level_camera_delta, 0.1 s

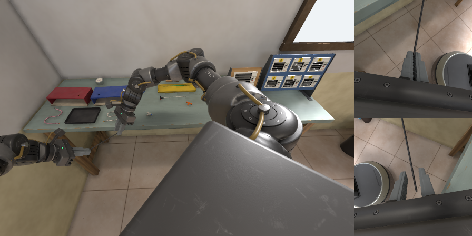R -295 586 437, -46 79 -41, -66 0 75, 24. L -413 600 329, 48 76 44, 67 0 -74, 3. Camera 649, 0 75 67, 100 0 0

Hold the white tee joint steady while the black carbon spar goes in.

R502496501500500500510 L500500500500500500497
